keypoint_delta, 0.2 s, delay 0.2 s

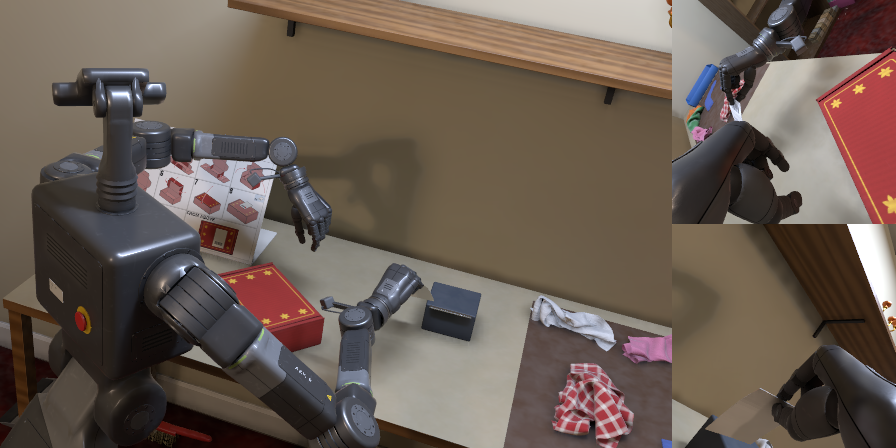R 276 943 1479, 57 46 69, 22 -89 41, 0, tips 15 41 123, 17 51 125, 6 45 63, -10 42 56, -22 42 51. L 46 946 1617, 10 99 10, -68 0 74, 14, tips 15 -26 125, 15 -67 126, 6 -43 74, -10 -40 66, -21 -40 60. Base. Camera 1114, 6 48 87, 99 -12 0

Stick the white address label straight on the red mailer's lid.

R373494500530501468533501466t503509497i502488495m500500500r500500500l500500500 L500500500497500503503500497t500501500i500500500m500499500r500500500l499500500
